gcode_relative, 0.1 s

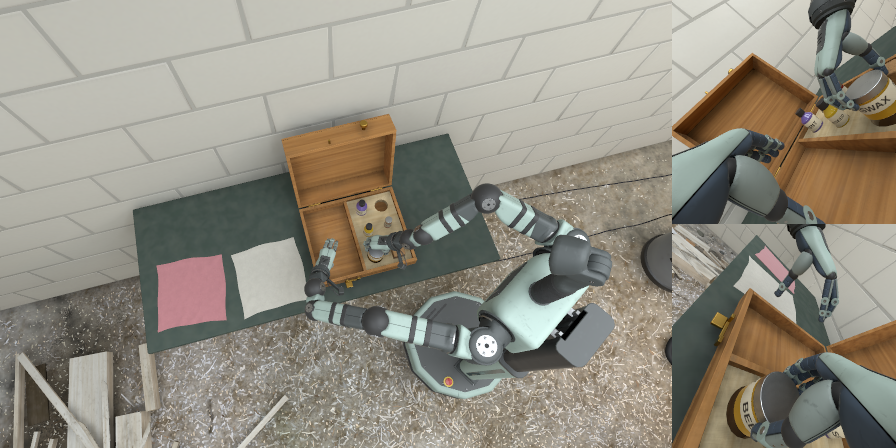R 520 141 936, 1 1 -100, 86 51 1, 54, tips 13 7 105, 17 74 105, 3 73 105, -11 67 102. L 619 278 973, 20 -35 -92, -47 79 -40, 81, tips 13 10 103, 18 -89 104, 3 -89 105, -11 -90 102. Base. Camera 276 567 2484, 26 -24 -94, -70 -71 -1

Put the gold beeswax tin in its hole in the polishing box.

T1 G91 G1 X0.0 Y0.0 Z0.0 A0.0 B0.0 C0.0 S38.7
T2 G91 G1 X-0.3 Y0.3 Z0.2
